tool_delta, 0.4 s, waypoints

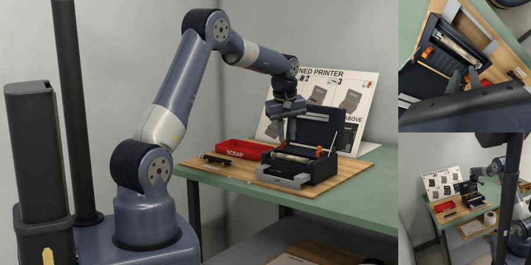R 240 477 1659, 6 98 18, -97 10 -20, 23. Base. Camera 608, -1 26 97, 100 5 0

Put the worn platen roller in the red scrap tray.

R523497500489511443500 B500500500
